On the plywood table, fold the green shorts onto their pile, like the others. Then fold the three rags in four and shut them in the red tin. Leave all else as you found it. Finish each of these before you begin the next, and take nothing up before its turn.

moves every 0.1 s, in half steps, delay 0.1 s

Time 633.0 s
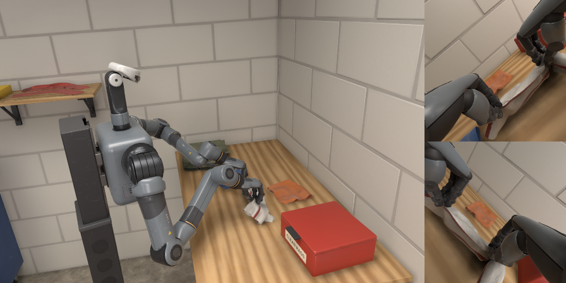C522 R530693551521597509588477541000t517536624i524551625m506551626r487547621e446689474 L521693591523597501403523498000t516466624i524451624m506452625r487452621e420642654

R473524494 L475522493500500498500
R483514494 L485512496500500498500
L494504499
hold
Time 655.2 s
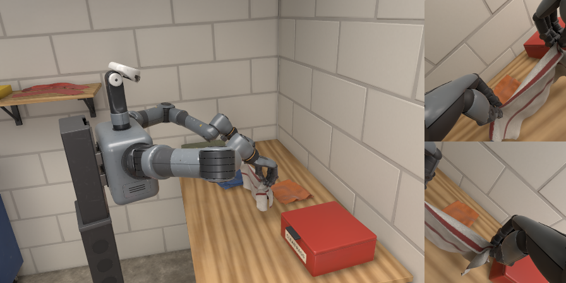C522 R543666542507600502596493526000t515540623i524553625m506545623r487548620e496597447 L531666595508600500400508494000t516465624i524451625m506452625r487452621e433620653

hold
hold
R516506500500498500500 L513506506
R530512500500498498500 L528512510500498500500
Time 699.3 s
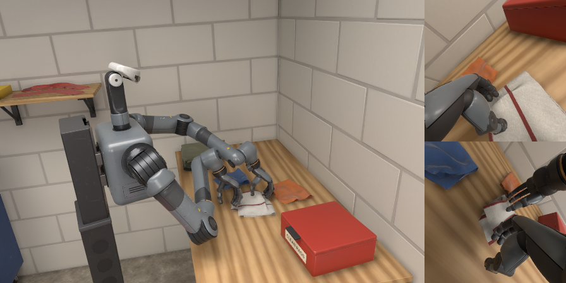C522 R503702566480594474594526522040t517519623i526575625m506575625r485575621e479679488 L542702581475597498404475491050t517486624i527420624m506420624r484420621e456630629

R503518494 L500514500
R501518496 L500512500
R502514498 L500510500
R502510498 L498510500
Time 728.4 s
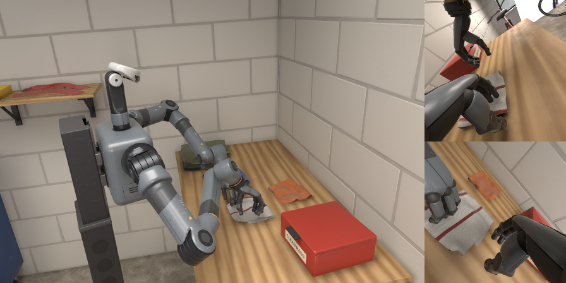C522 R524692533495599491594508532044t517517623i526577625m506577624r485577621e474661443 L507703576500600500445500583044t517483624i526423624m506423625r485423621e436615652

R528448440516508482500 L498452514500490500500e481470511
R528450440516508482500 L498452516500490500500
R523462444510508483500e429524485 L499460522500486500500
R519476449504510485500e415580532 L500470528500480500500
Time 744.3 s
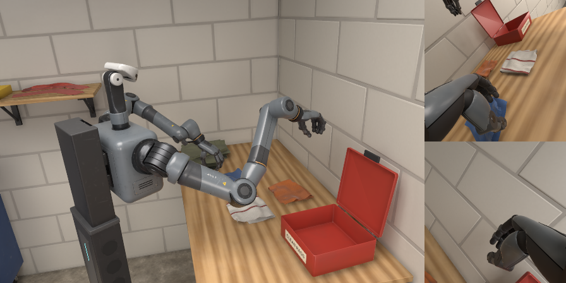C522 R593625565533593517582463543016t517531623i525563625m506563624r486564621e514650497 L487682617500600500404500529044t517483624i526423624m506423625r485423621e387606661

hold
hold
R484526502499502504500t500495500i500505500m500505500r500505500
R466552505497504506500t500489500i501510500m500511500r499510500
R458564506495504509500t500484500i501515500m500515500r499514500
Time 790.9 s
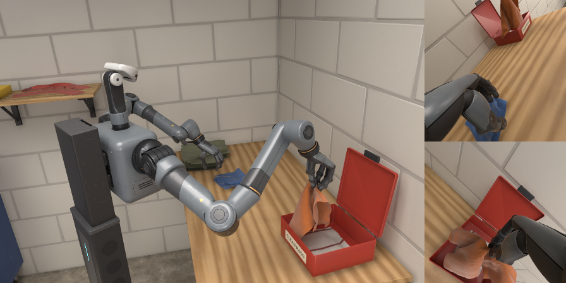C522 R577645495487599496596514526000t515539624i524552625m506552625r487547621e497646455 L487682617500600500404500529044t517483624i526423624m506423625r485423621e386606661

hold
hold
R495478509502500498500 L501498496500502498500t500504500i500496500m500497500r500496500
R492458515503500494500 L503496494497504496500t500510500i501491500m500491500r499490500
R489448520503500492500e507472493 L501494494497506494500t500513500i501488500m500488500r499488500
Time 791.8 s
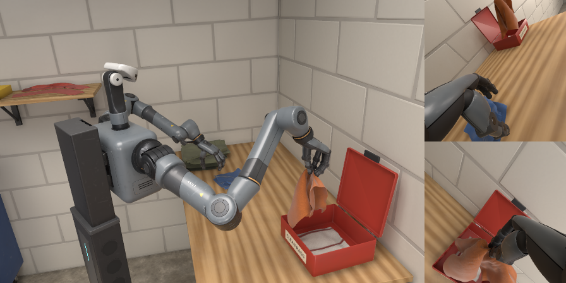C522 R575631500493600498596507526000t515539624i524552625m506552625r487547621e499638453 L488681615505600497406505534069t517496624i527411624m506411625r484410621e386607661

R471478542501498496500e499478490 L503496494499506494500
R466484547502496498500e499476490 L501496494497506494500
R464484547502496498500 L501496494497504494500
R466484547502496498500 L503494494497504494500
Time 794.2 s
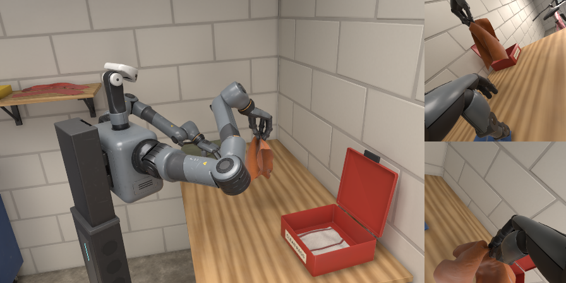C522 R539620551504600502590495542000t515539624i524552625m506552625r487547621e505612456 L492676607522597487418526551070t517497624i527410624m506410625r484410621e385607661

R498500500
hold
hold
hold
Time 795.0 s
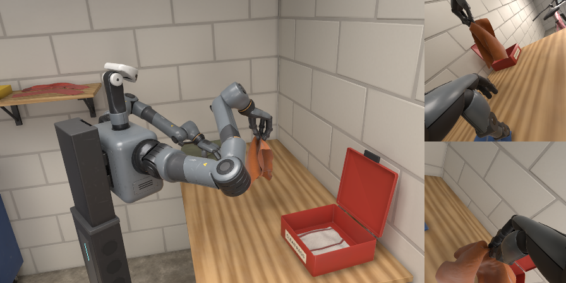C522 R539620551505600503590495542000t515539624i524552625m506552625r487547621e505612456 L492676607522597487418526551070t517497624i527410624m506410625r484410621e385607661

L498500500
L500500500
hold
hold
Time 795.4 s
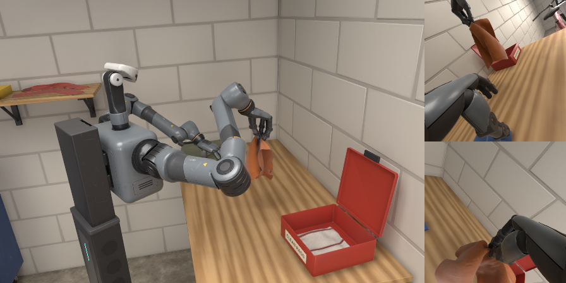C522 R539620551505600503590495542000t515539624i524552625m506552625r487547621e505612456 L492676607522597487418526551070t517497624i527410624m506410625r484410621e385607661

hold
hold
hold
hold
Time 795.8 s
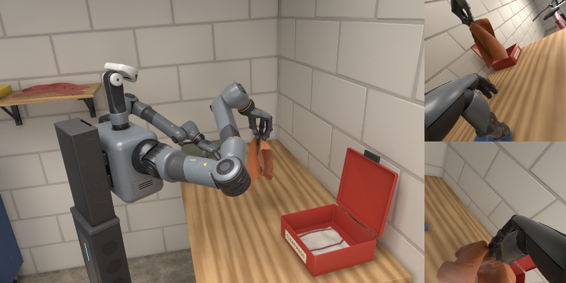C522 R539620551505600503590495542000t515539624i524552625m506552625r487547621e505612456 L492676607522597487418526551070t517497624i527410624m506410625r484410621e385607661

hold
hold
hold
hold
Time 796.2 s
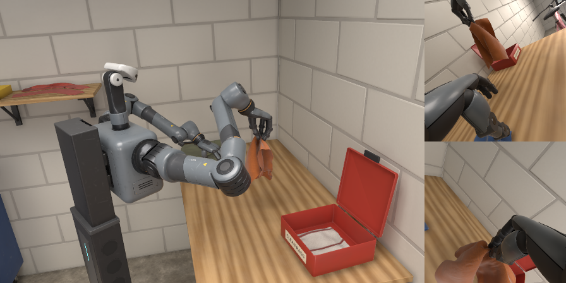C522 R539620551505600503590495542000t515539624i524552625m506552625r487547621e505612456 L492676607522597487418526551070t517497624i527410624m506410625r484410621e385607661

hold
hold
hold
hold
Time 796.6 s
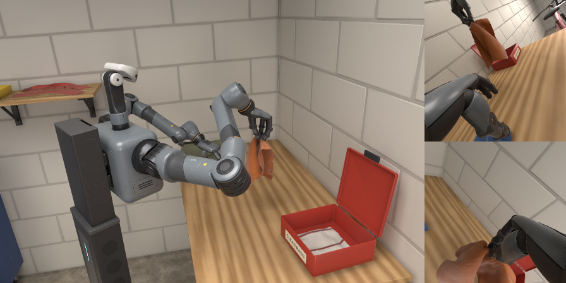C522 R539620551505600503590495542000t515539624i524552625m506552625r487547621e505612456 L492676607522597487418526551070t517497624i527410624m506410625r484410621e385607661

hold
hold
hold
hold
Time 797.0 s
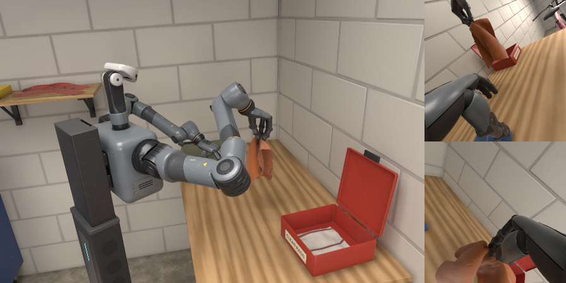C522 R539620551505600503590495542000t515539624i524552625m506552625r487547621e505612456 L492676607522597487418526551070t517497624i527410624m506410625r484410621e385607661

hold
hold
hold
hold
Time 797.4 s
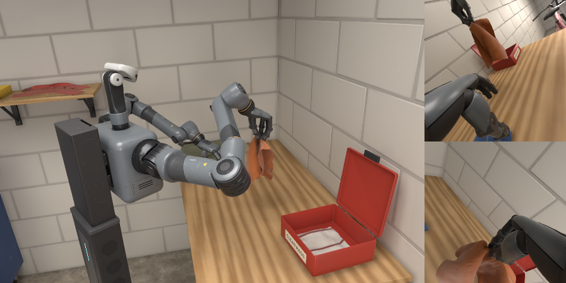C522 R539620551505600503590495542000t515539624i524552625m506552625r487547621e505612456 L492676607522597487418526551070t517497624i527410624m506410625r484410621e385607661

hold
hold
hold
hold
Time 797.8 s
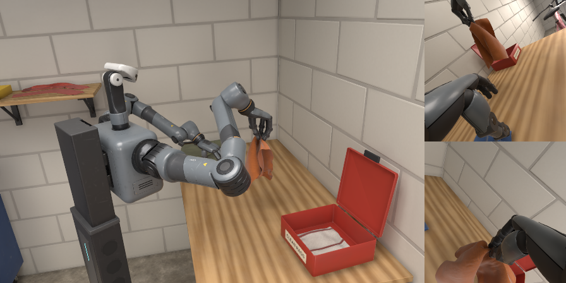C522 R539620551505600503590495542000t515539624i524552625m506552625r487547621e505612456 L492676607522597487418526551070t517497624i527410624m506410625r484410621e385607661

hold
hold
hold
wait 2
R500492500e500488498 L500492500e500490500
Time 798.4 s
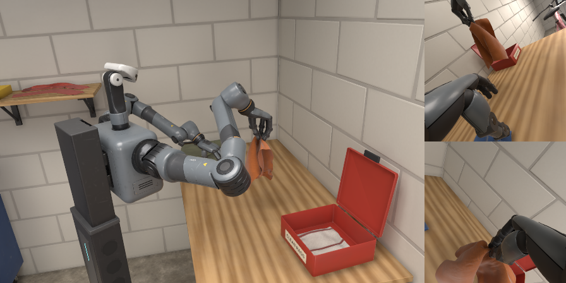C522 R539620551505600503590495542000t515539624i524552625m506552625r487547621e505612456 L492676607522597487418526551070t517497624i527410624m506410625r484410621e385607661

R500480500e500474498 L500480500e500476500
R500464500e500462500 L498466498e500462500
R498454500e500454502 L498454498e500454500
R498444500e500446502 L500442500e498446498
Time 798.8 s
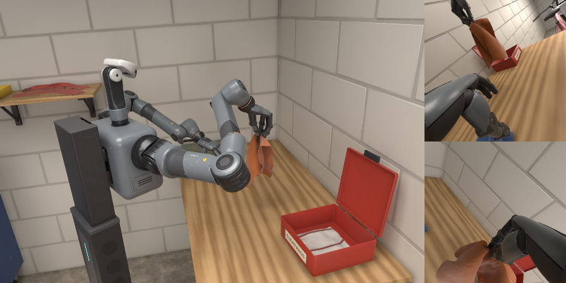C522 R539614551505600503590495542000t515539624i524552625m506552625r487547621e505605456 L492671607522597487418526551070t517497624i527410624m506410625r484410621e385600661

R500448500e500452502 L500448500e498450498
R500460498e500464502 L500462500e500462500
R500462500e502464502 L500462500e500464500
R500460500e500458500 L500458500e500458500
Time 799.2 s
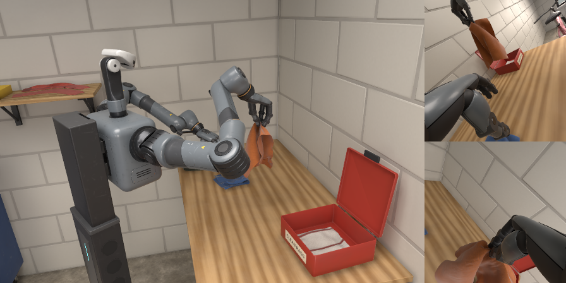C522 R539604551505600502590495542000t515539624i524552625m506552625r487547621e505595456 L492660607522597487418526551070t517497624i527410624m506410625r484410621e385590661

R500460500e500458500 L500460500e500458500
R498460500e500460500 L500460500e500460500
R500460500e500462502 L500462500e500462500
R500470500e500468500 L500470500e500470500
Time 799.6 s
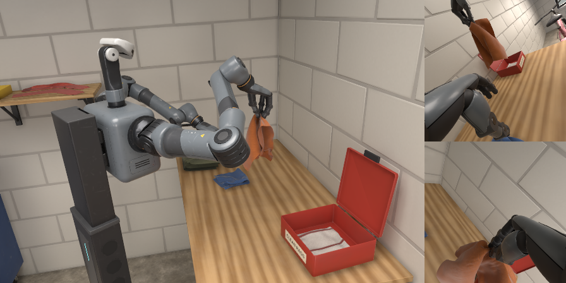C522 R539595551505600503590495542000t515539624i524552625m506552625r487547621e505586456 L492651607522597487418526551070t517497624i527410624m506410625r484410621e385581661

R500486500e500480498 Le500484502
L500496500
hold
hold
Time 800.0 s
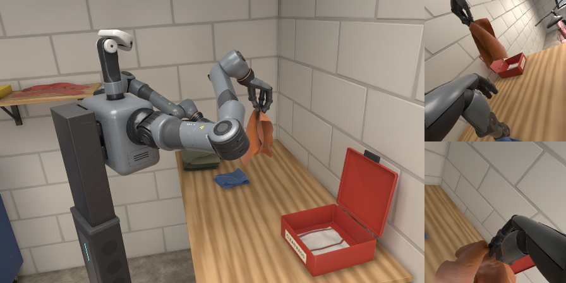C522 R539592551505600503590495542000t515539624i524552625m506552625r487547621e505584456 L492649607522597487418526551070t517497624i527410624m506410625r484410621e385579661

hold
hold
hold
hold
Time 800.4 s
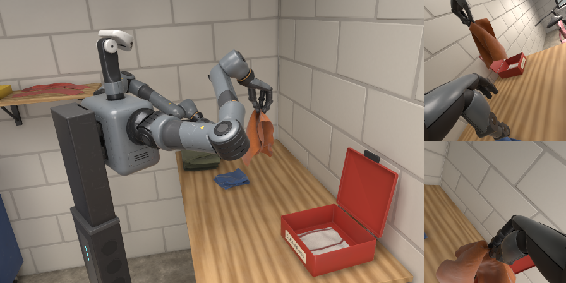C522 R539592551505600503590495542000t515539624i524552625m506552625r487547621e505584456 L492649607522597487418526551070t517497624i527410624m506410625r484410621e385579661

hold
hold
hold
hold
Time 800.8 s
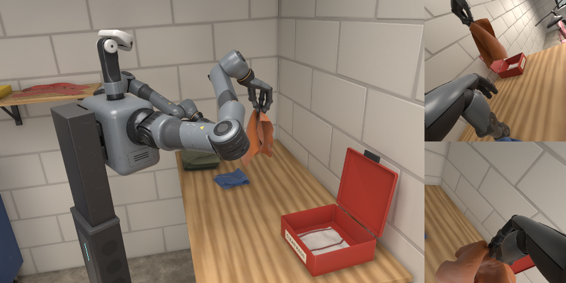C522 R539592551505600503590495542000t515539624i524552625m506552625r487547621e505584456 L492649607522597487418526551070t517497624i527410624m506410625r484410621e385579661

hold
hold
hold
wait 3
L511500494486498498500t500499500i500501500r500504500
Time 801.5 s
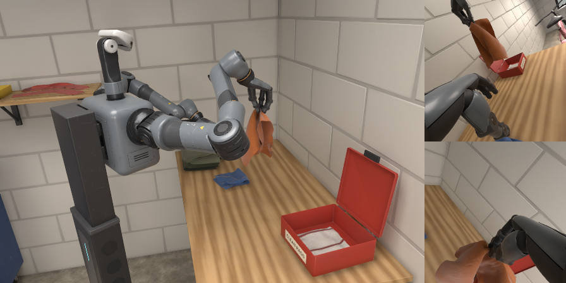C522 R539592551505600503590495542000t515539624i524552625m506552625r487547621e505584456 L492649607522597487418526551070t517497624i527410624m506410625r484410621e385579661

L525500489473496496500t500490500i500506500m500503499
R500500500 L533502488467494496500t500498500i500503500m500502500r500502500
L533504490469494496500t500492500i500505500m500503500r500501500e528502496
L533502490469494496500t500501500i500500501
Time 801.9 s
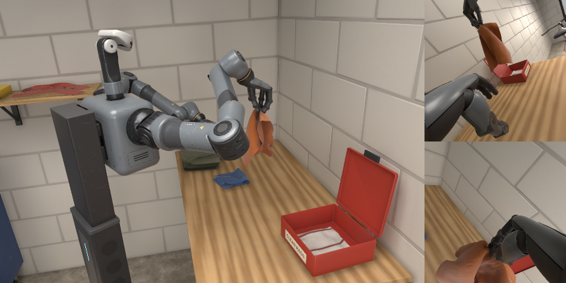C522 R539592551505600503590495542000t515539624i524552625m506552625r487547621e505584456 L497649604525592470417537542062t517492624i527414624m506412624r484413621e391580660

L531500488469494496500t500501500e502578502
L529500488467494496500i500499500e494602499
L527502490467494494500e495606491
L529502490467494494500
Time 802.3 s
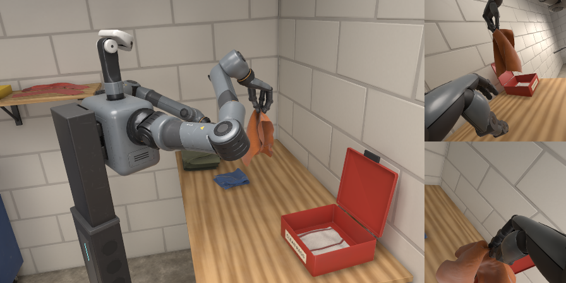C522 R539592551505600503590495542000t515539624i524552625m506552625r487547621e505584456 L504649601529582451417547529061t517492624i527415625m506414625r484414621e390599660

R500500500 L531502488469494496500
L531502488469494496500
L531502488467492494500
L531502488467492494500
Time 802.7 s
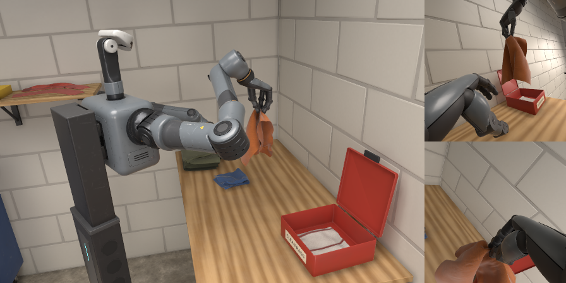C522 R539592551505600503590495542000t515539624i524552625m506552625r487547621e505584456 L511649598534567434417555513061t517492624i527414625m506414625r484414621e391618654

L531502488469494496500
L531502488469494496500
L532504486469494494500
L532504484467494494500
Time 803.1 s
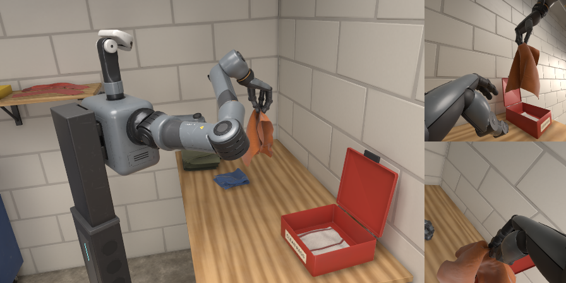C522 R539592551505600502590495542000t515539624i524552625m506552625r487547621e505584456 L518649594539549422419558496061t517492624i527414625m506414625r484414621e394633644

L530504486467492496500
L531504488467492496500
L530504486469494496500
L530504484469494494500e526538440
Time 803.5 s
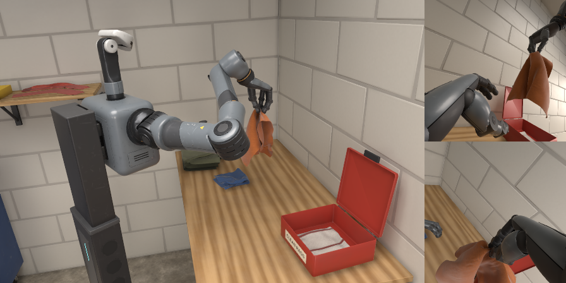C522 R539592551505600503590495542000t515539624i524552625m506552625r487547621e505584456 L525649591544527415421557477061t517492624i527414625m506414625r484414621e398645631

L530504484469494494500
L532504486469494496500
L532504486469492496500
L530506484469492496500
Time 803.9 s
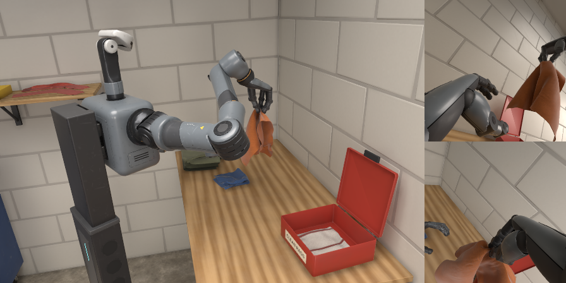C522 R539592551505600502590495542000t515539624i524552625m506552625r487547621e505584456 L532649587549506413425553461061t517492624i527414625m506414625r484414621e405651617

L530504484467494496500
L530504484467494496500e537500447
L528504484471494496500e537494459
L519502489481496496500e525494476
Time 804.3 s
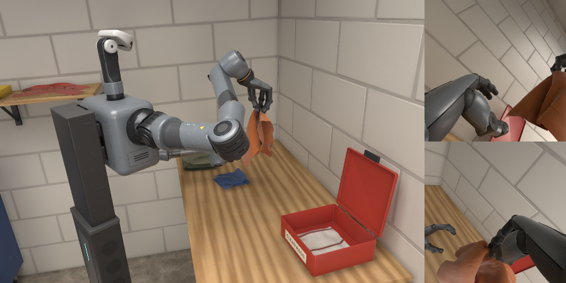C522 R539592551505600502590495542000t515539624i524552625m506552625r487547621e505584456 L539650584553484417428544446061t517492624i527414625m506414625r484414621e412652605

Le509498493
hold
hold
L498500502
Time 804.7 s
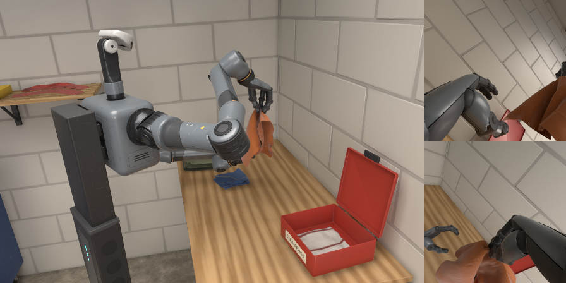C522 R539592551505600503590495542000t515539624i524552625m506552625r487547621e505584456 L540650583553478418429542443061t517492624i527414625m506414625r484414621e413651604

hold
hold
hold
L500500498
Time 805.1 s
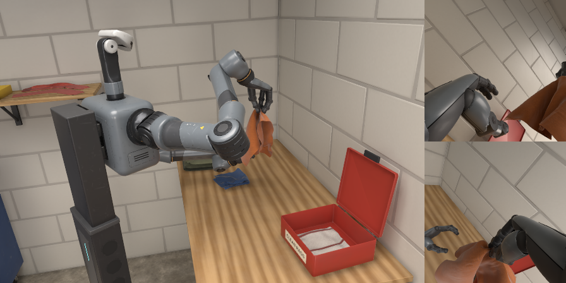C522 R539592551505600503590495542000t515539624i524552625m506552625r487547621e505584456 L540650583553479418429542443061t517492624i527414625m506414625r484414621e413651604

hold
hold
hold
hold
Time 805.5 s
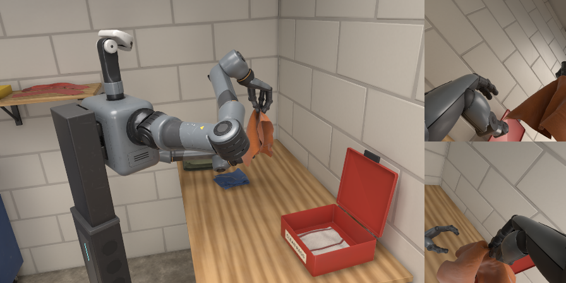C522 R539592551505600503590495542000t515539624i524552625m506552625r487547621e505584456 L540650583553479418429542443061t517492624i527414625m506414625r484414621e413651604

hold
hold
hold
hold
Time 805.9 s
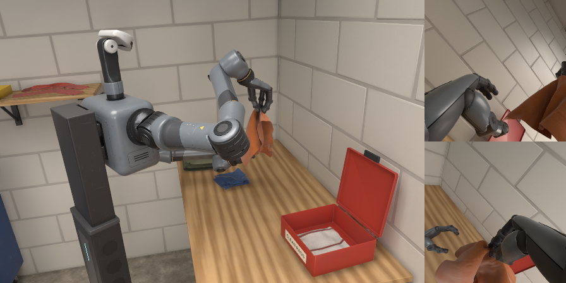C522 R539592551505600503590495542000t515539624i524552625m506552625r487547621e505584456 L540650583553479418429542443061t517492624i527414625m506414625r484414621e413651604

hold
hold
hold
hold
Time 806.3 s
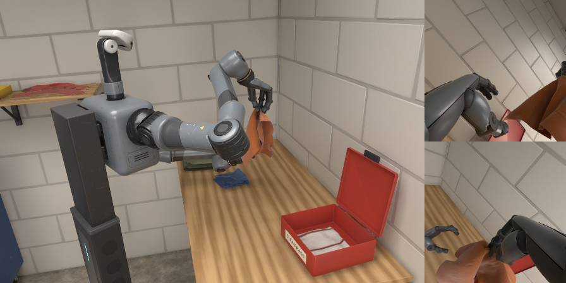C522 R539592551505600503590495542000t515539624i524552625m506552625r487547621e505584456 L540650583553479418429542443061t517492624i527414625m506414625r484414621e413651604

hold
hold
L508496485t500499500i500501500m500501500r500501500
L516494470t500496500i500505500m500505500r500505500e518490498
L521492461e522486501
